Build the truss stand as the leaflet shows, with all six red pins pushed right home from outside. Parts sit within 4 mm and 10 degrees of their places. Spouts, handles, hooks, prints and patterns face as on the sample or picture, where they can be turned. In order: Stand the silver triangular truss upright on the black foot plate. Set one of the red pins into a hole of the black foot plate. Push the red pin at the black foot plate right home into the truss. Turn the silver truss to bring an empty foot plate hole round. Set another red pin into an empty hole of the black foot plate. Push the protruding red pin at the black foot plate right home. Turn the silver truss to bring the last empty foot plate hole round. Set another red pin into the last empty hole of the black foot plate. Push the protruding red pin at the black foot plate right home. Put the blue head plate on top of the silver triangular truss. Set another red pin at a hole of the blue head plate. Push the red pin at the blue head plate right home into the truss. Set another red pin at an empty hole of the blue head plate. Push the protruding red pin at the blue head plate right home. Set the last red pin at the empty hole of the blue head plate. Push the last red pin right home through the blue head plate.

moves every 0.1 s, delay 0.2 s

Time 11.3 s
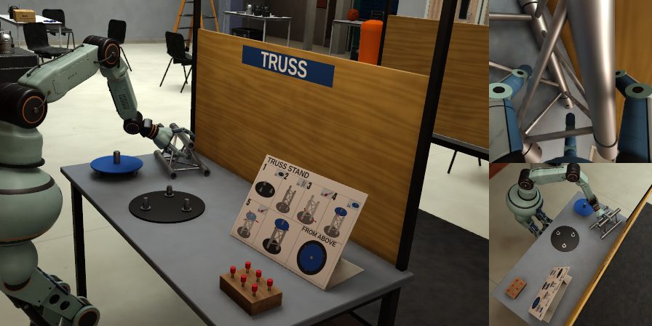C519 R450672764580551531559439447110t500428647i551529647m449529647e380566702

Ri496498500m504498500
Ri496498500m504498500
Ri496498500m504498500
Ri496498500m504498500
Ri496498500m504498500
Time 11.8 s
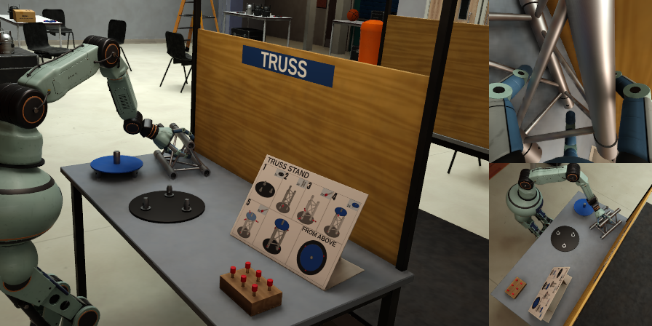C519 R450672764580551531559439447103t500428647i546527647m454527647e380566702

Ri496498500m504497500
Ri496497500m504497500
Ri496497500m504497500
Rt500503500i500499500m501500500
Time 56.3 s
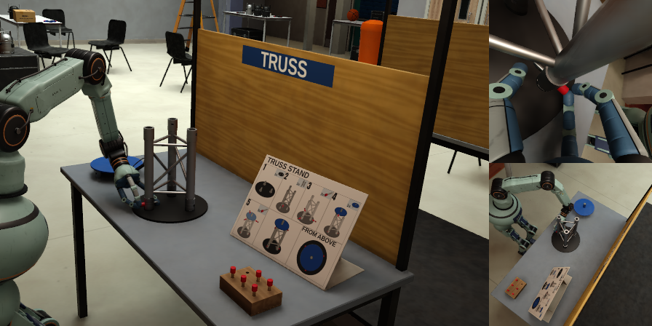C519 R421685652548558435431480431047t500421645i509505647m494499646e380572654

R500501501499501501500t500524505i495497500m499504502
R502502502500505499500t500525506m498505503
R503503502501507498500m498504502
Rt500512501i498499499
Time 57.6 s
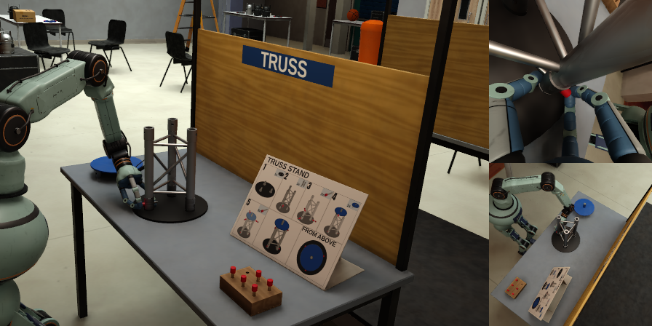C519 R422686652547559434430479432028t500445646i503505647m494502645e381572654

Rm533481464
Ri468477461
Ri469477461m532482465
hold
Ri470477462m531482466
Ri471477462m530482467
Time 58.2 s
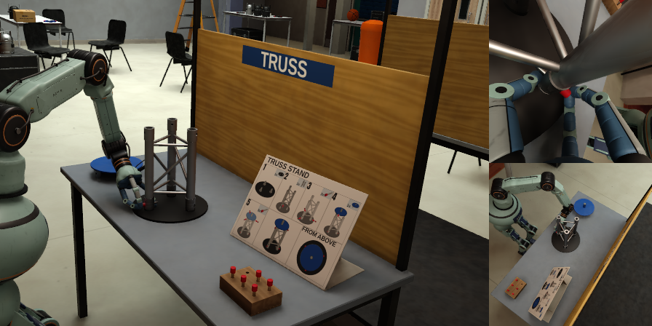C519 R423686652548558435432479430028t500445646i503504646m493502644e381572654

Rt500535493i472479467m529484471
Rt500489500i503499500m497500500
Rt500482498i512506505m489505504
Rt500479497i514507506m488506505
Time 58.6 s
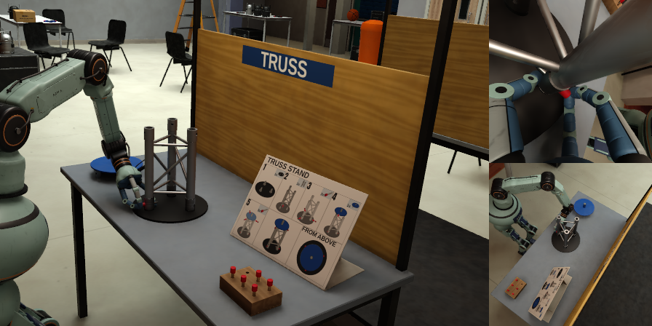C519 R422686652548558435432479430029t500445646i502504645m493502643e381572654

Rt500478495i507503503m493504504
Rt500481496i498499499m502499500
Rt500487498i494497498m506497498
R501502501t500495501i494497498
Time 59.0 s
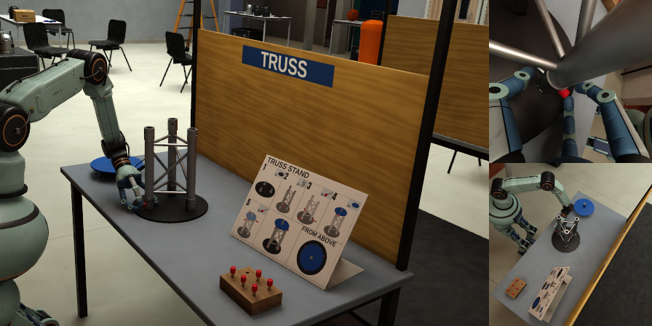C519 R422685652548558435432479430054t500431645i514510650m483506647e381572654

Rt500500503m504498499
Rt500503504m502499499
hold
Rt500497501i499500499m501500499
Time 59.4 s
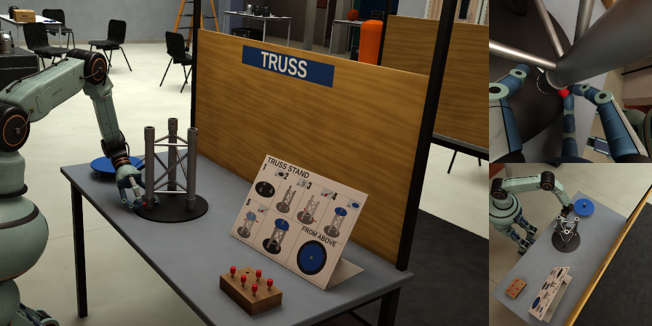C519 R422685652549558435432479430048t500426646i507506647m488504646e381572654

Rt500489498i499500500
Rt500484494i499500500
Rt500480490
Rt500514498i523512502m476516503
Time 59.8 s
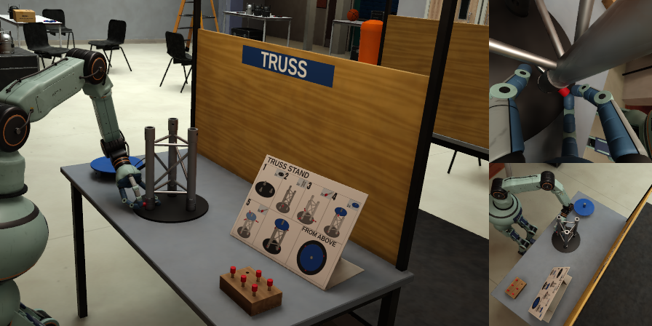C519 R422685652549558435432480430047t500425649i506506647m490503645e381571654

R500502502t500526498i546524500m457528502
R496498504t500518502i552528500m450531501
R491493507t500492502i547526497m450528498
R486487513t500479501m459520495
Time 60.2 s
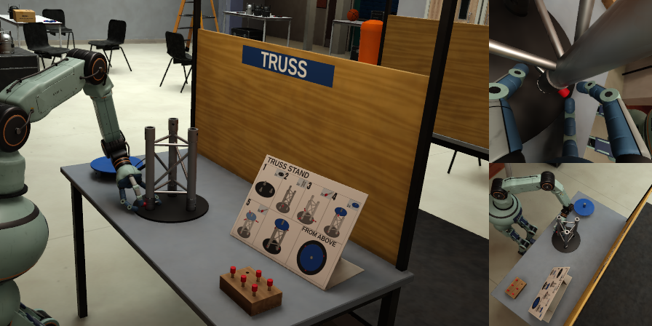C519 R422685652548558435432479430076t500438646i533520650m468520648e381572654

R482481519t500483500m459519490
R481474523502501500500t500492499m465514486
R482463524504503500500m480506490
R486452524506504500500m504496503
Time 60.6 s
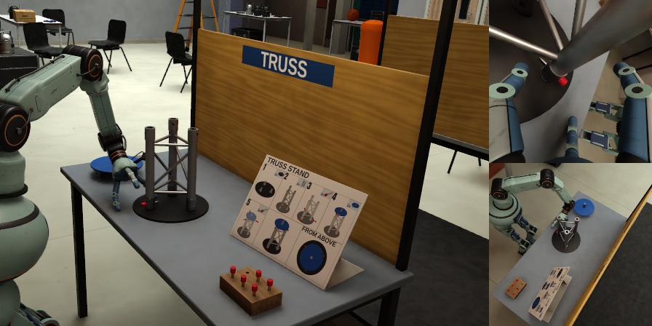C519 R417679657548558435432477430142t500421647i569540647m432543647e377569654

R491445521509504501500m512492507
R495440517511505501500m514493508
R498437514512506500500
R502435512513507500500
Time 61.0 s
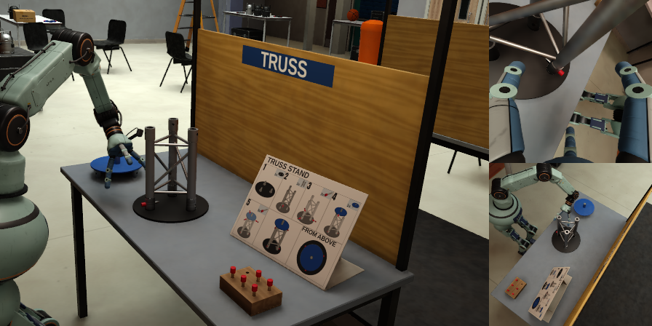C519 R411657669544566439428485432142t500418647i570541646m423544644e371550647

R506435509514508501500
R511436506515509501500
R516438503516510502500
R523441500518513504500
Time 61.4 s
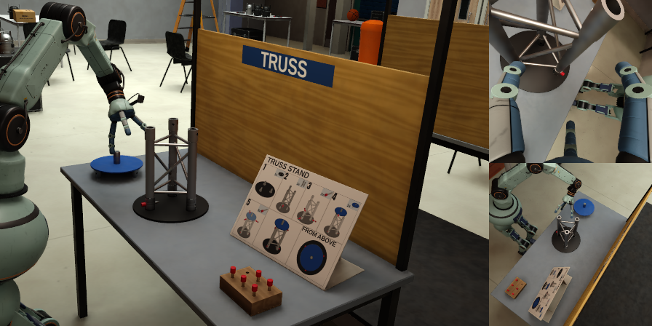C519 R412633674539576448422497437142t500418647i570541646m428541647e370535636

R531448497519516506500
R540456494520518508500
R546468491521520510500
R548481489522521510500
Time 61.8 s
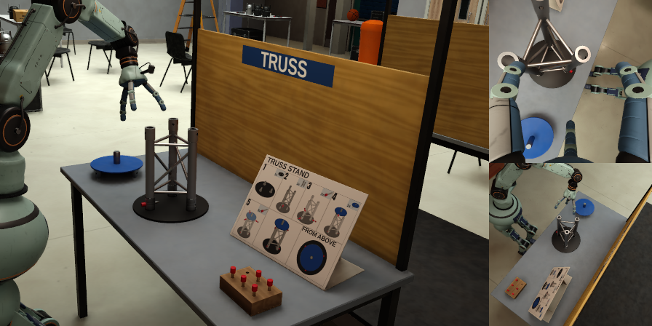C519 R421607674526590465411508454142t500418647i570541646m429541647e373523620

R544498489519519509500
R535511492515514508500
R521519495509509505500
R512521497505505502500
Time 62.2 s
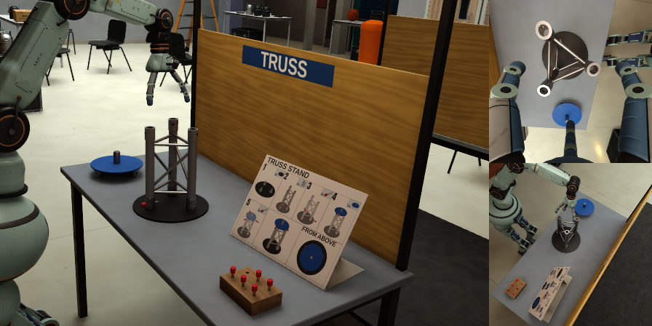C519 R442600670504600493401503487142t500418647i570541646m429541647e384521610

R505516499
R501510500
R499505500500500500500
hold
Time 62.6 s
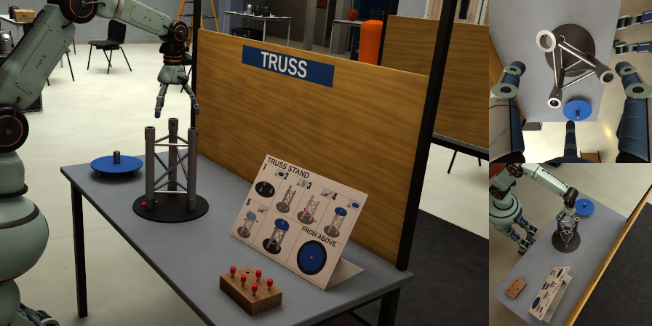C519 R446607669500600500400500494142t500418647i570541646m429541647e387523610

hold
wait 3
R501504499
R502509499500501500500
R503515498
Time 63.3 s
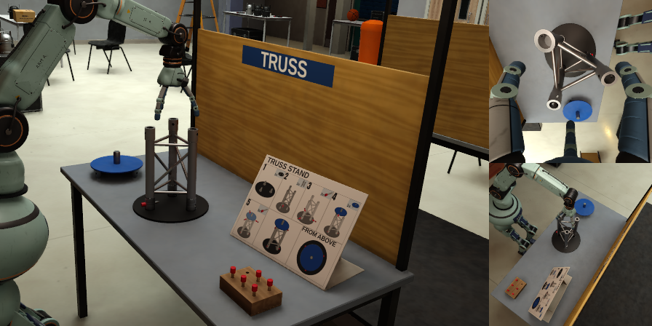C519 R446608669500600500400500494142t500418647i570541646m429541647e387523610

R503520498501501500500
R502523499
R501521500500501500500
R501516500500507500500
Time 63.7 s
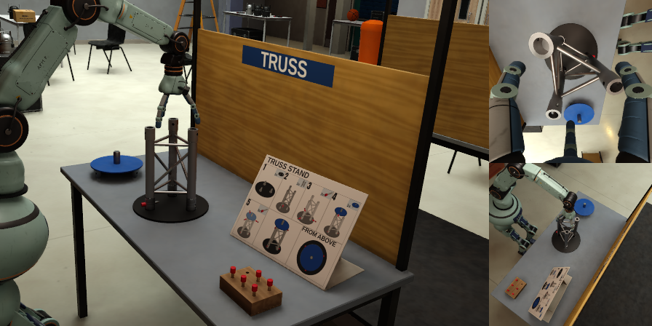C519 R447617668500600500400500495142t500418647i570541646m429541647e389524611

R500511500500515500500
R500505500500521500500
R500501500500525500500
R500500500500529500500
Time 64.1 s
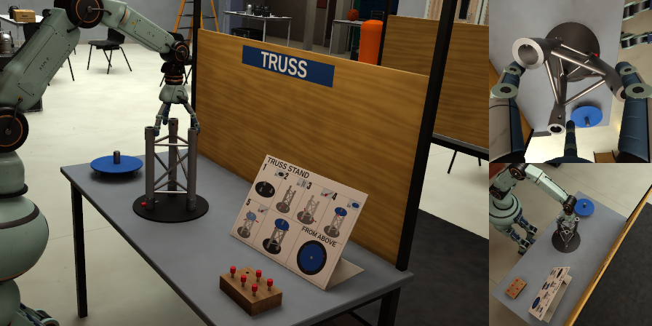C519 R447622668500600500401500511142t500418647i570541646m429541647e390526612

R500500499500534500500m497497499
R500500499499540500500i496503501m494495498
R500500499499544500500i495503502m492494498
R500500500499546500500m489493498
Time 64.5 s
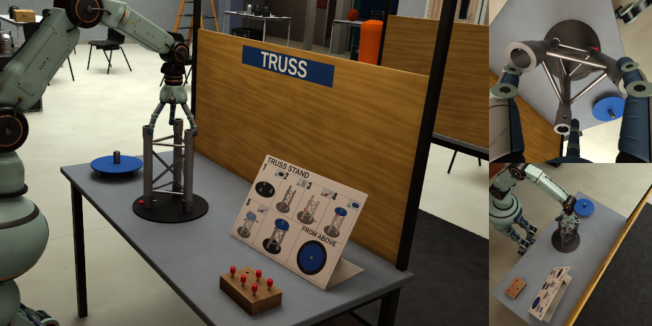C519 R447622668500600501413499549142t500417646i576537645m437547648e390525612

R501500500499548501500t500502500i493503502m488493498
R501500500500548501500m487492498
R501500499500549500500i492504502m486491497
R500500499499548500500t500502501i492505502m486492497
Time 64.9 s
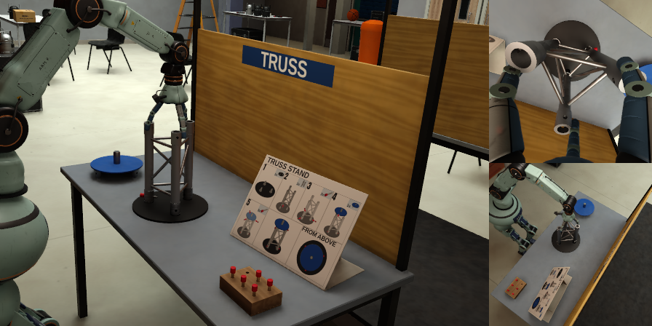C519 R447622668500600501457499590142t500417646i575537646m436547647e390526612

R500500500499546501500i492505502m486492496
R500500500500544501500i492506502m486492497
R500500500500541500500i492507501m486491496
R500500499500537500500m486490496
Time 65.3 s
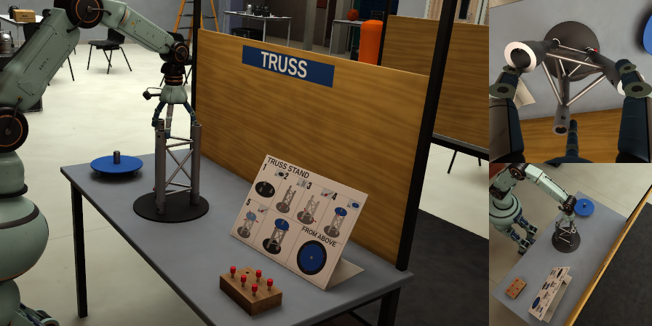C519 R447622668500600500517500599142t500417646i572539647m433545647e390526612

R500500500500534500500t500503502i493506501m486490496
R501500500499530500500
R501499500499525500500t500504502i496506500m487491496
R500500500500517500500m488491497
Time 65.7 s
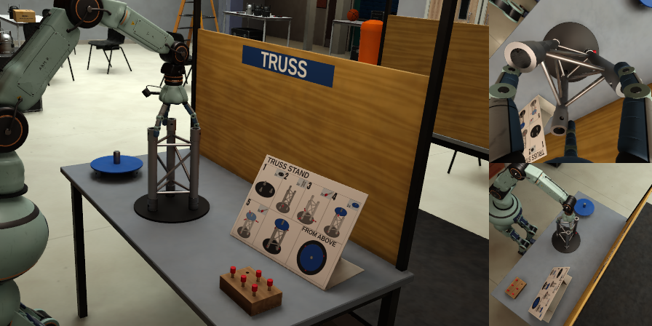C519 R447622668500600500560500580142t500416646i569541648m429541646e390526612

R500500500500509499500
R500498499499501499500t500505501i499504499
R500496499499494499500i501503499m493493497
R500488499500490499500t500503501i504498500m494494498
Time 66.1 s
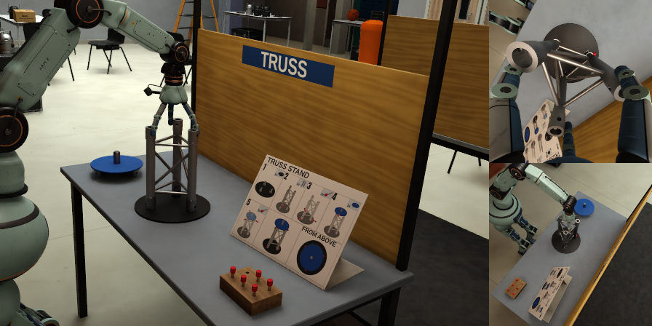C519 R447622668500600500568500573142t500417647i565545648m423537646e390526612

R500479499500488499500t500498499i505495499m497497498
R500472499500492500500t500497499i504495500m502502501
R500470500t500497499m508506503
R500474501i501499500m508507503
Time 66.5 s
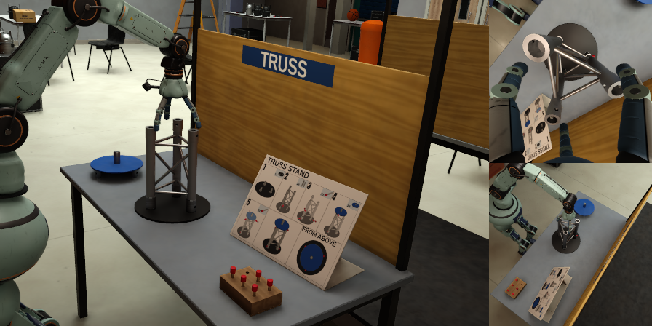C519 R447614668500600500556500583142t500420647i570542647m419532644e388524610

R500483500m508506502
R500492500m505504501
hold
hold
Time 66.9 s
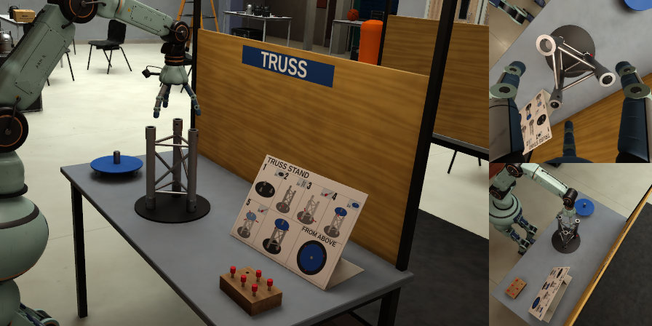C519 R447606668500600500556500583142t500418647i571541647m428539647e387522609

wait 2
Rt500504500i498499499m502500499
Ri490494503m509495503
Rt500504500i478487506m522488506
Rt500505500i479487505m522488505
Rt500506500i478487503m522488503
Rt500506500i478487501m522487501
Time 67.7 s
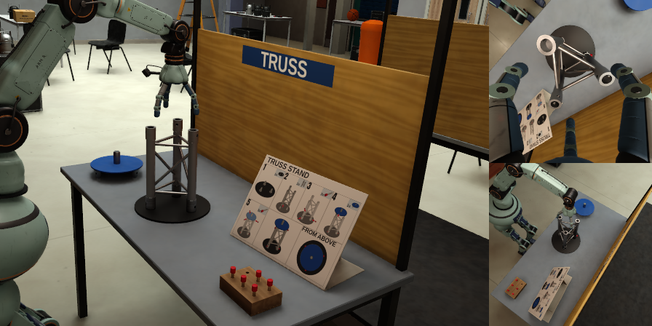C519 R447606668500600500556500583124t500423647i557533651m442534651e387522609

Rt500503500i479488499m521487499
Ri481489498m519488498
Ri482490497m518490497
Ri484491497m516491497
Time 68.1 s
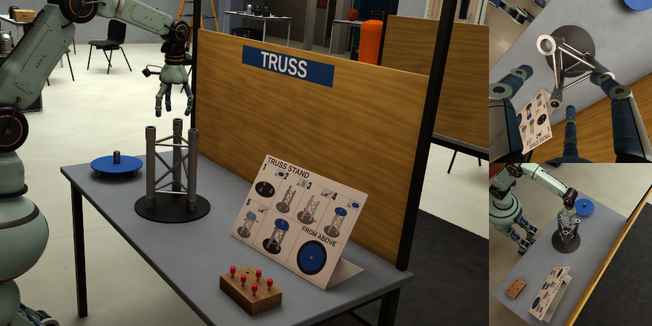C519 R447606668500600500556500583080t500429647i532518652m468518652e387522609

Ri485491497m515492497
Rt500499500i488493497m513493497
R501500499500499500500
R502500495498496501500m505497498
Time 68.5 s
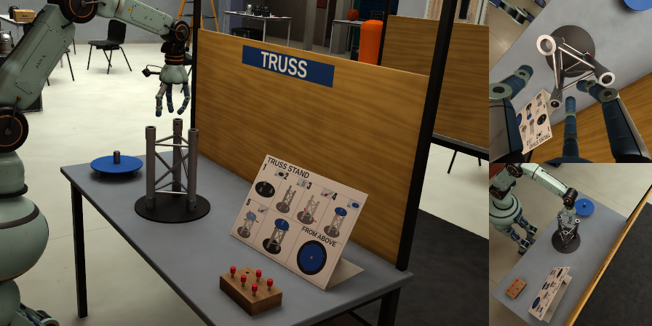C519 R447606668500600500556500583052t500429647i513507649m486508649e387522609

R503501489496493502500i498499499
R507503480494488503500
R510505471491482504500
R513507463488477506500
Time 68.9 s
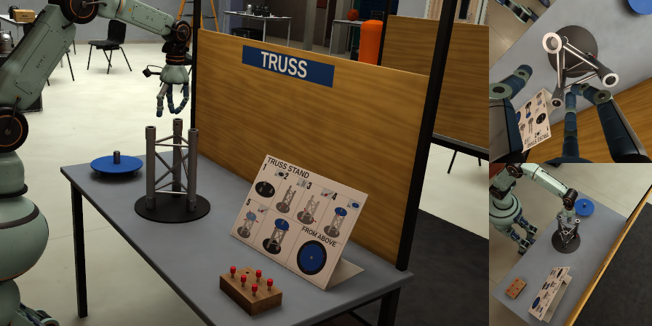C519 R448606664498600496548504587043t500428647i508504647m493504647e388523609

R514509458486474507500
R516511455486472508500
R517514454485472509500
R517516453485472510500
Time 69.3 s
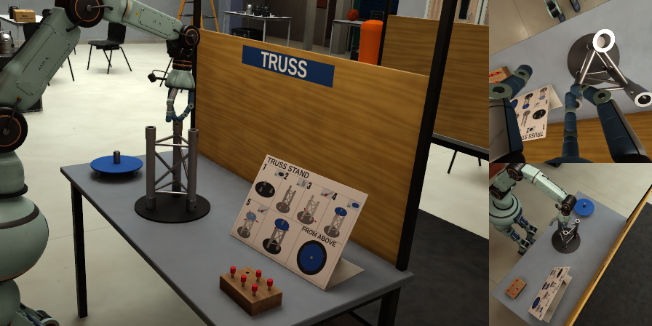C519 R454609647493597477514523596043t500428647i508504647m493504647e393526609

R518518453485472511500
R518519455486472511500
R519521456486472511500
R519521455485472511500
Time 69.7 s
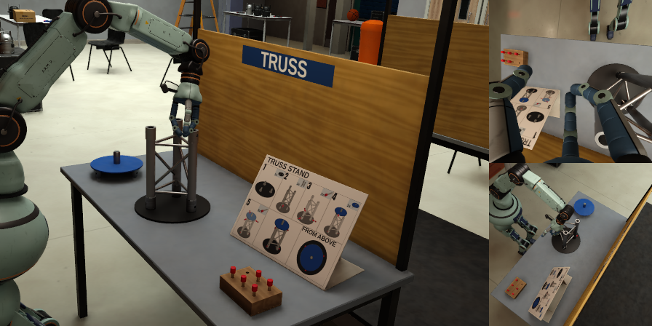C519 R461616626492589455469541586043t500428647i508504647m493504647e399530609

R519522454485473512500
R520522456486474512500
R520523455486473513500
R520523456486473513500
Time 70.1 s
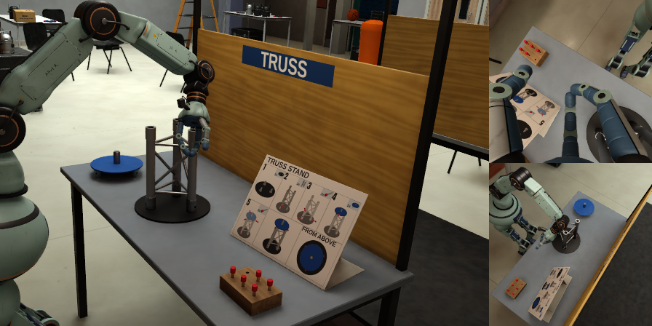C519 R468624608498578438435546560043t500428647i508504647m493504647e403533608

R520524456486473513500
R521526455486473514500
R521528456486474514500
R521530456486475514500
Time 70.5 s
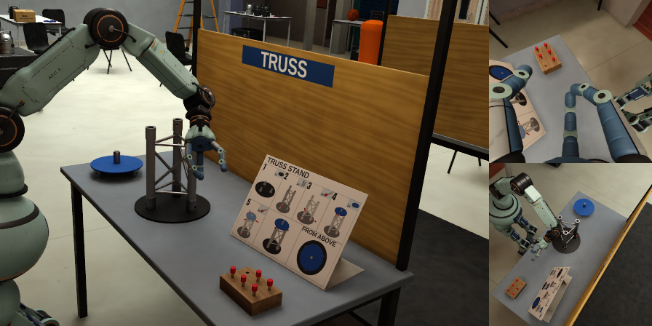C519 R478635585513563424407535514043t500428647i508504647m493504647e411539606

R521532457488476514500
R520536459490479512500
R518538463491483510500
R515536470494487507500
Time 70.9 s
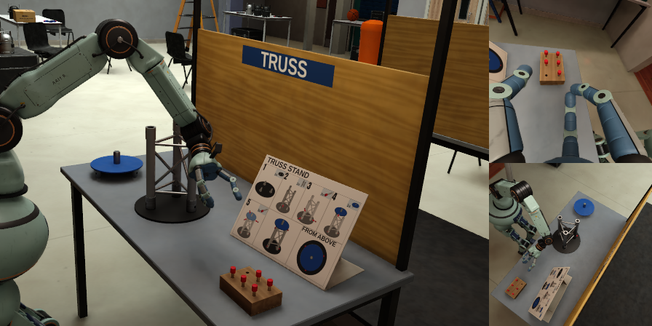C519 R487647566528553420404512475043t500428647i508504647m493504647e420547601

R512534476497492504500
R508528483499496502500
R505522489
R503515494
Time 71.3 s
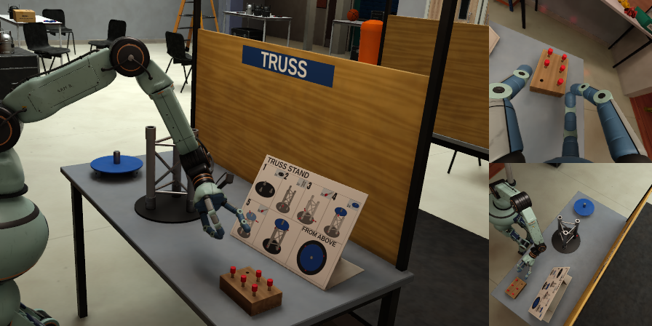C519 R493662553535550421409500460043t500428647i508504647m493504647e428557597

R502509497
R501504498
hold
R500500500
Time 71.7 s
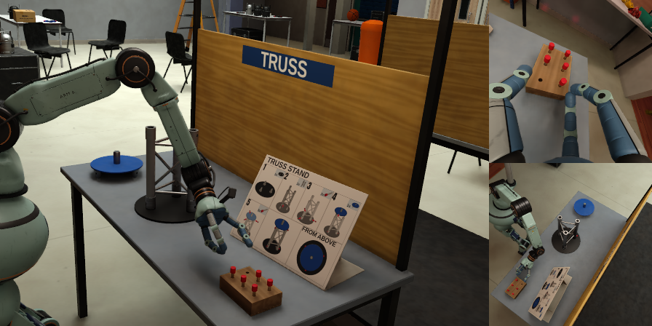C519 R495668551536550421409500459043t500428647i508504647m493504647e430561596

hold
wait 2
R501503498t500514500i496498500m504498500
R502506496
R503510493t500513500
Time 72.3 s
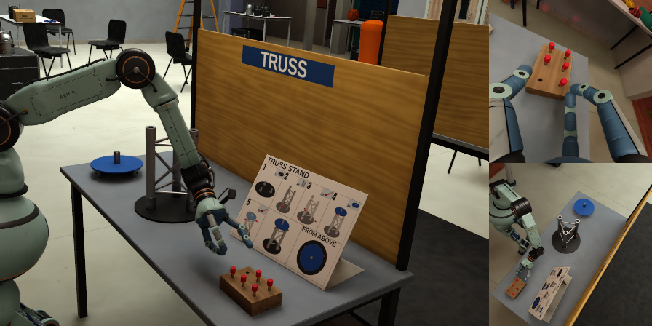C519 R495669551536550421409500459041t500431647i507504647m493504647e430561595

R505513490499499500500t500509500
R505514489t500507500
R505512490500500500500t500505500
R504510490t500504500
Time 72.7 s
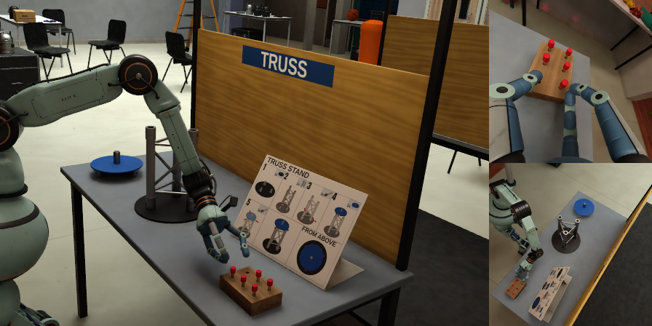C519 R496673547536550421409500458030t500445647i507503648m494503648e432565594

R504507491t500504500
R503505494t500504500
R502503497t500504500
Rt500505500
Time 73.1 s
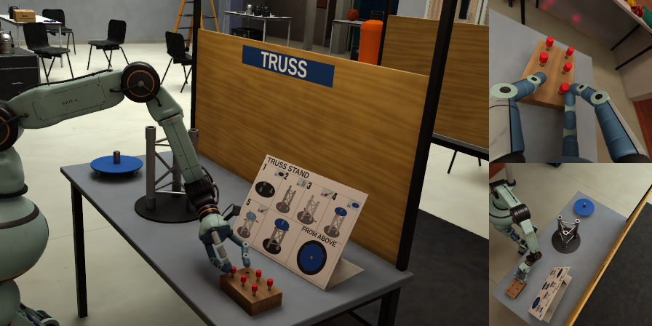C519 R498677543536550421409500459026t500451647i507503648m494503648e434569591

Rt500505500
Rt500505500
Rt500505500
Rt500506500
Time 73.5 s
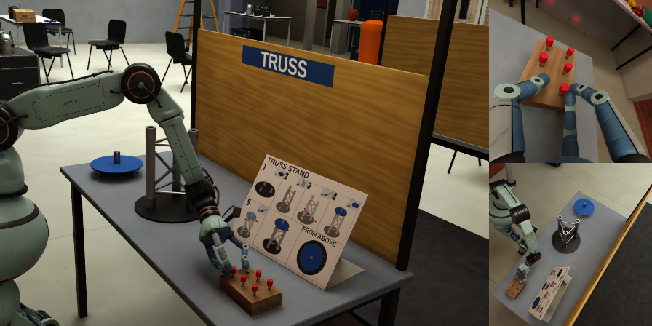C519 R498677543536550421409500458022t500457647i507503648m494503648e434570591

Rt500506500
Rt500506500
Rt500506500
Rt500506500
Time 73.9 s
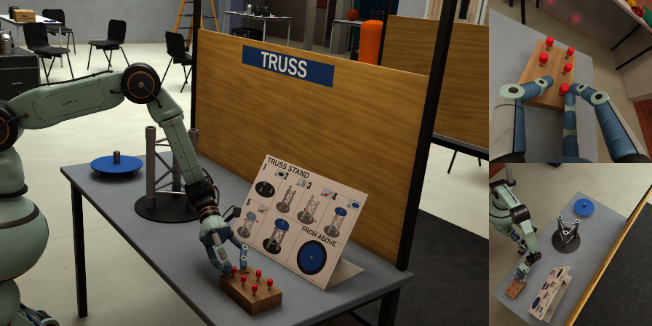C519 R498677543536550421409500458018t500464647i507503648m494503648e434570591

Rt500506500
Rt500506500
Rt500507500
Rt500507500
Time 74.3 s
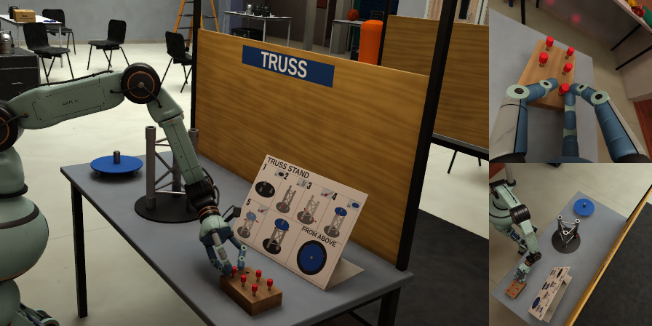C519 R498677543536550421409500458013t500470647i507503648m494503648e434570591

Rt500507500
Rt500502499i495498498m504498498
R500501499t500507496i488494493m511494493
R500500499t500512494i481490487m518490488
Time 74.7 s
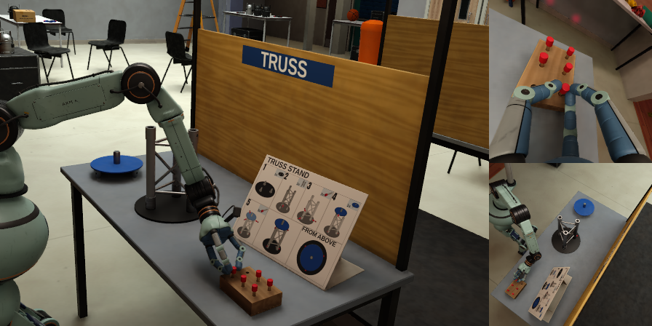C519 R498677543536550421409500458009t500477648i507503648m494503648e434570591

R500498500t500516492i477488483m522488484
R500495500t500515494i478488484
R500490500
R500486500
